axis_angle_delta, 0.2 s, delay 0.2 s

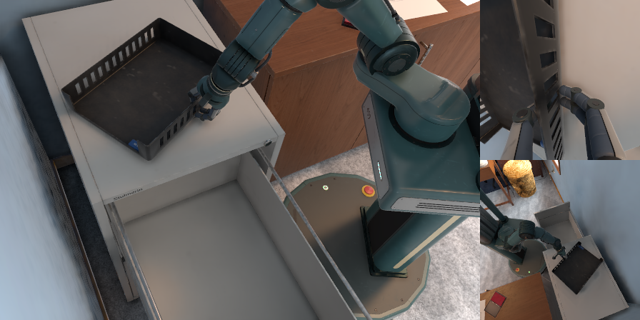R 537 -77 362, 33 -20 -92, -78 49 -38, 1, tips 0 -10 123, 10 5 122, -10 5 122. Camera 512 586 1134, -8 -56 -82, -99 -2 12

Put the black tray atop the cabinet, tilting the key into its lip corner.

position: 0.1 0.0 5.0; rotation: 0.55 0.78 -0.29 1.6; gripper: 2.8; thumb: 0.0 -1.6 0.0; index: 0.0 1.8 0.1; middle: 0.0 1.9 0.1
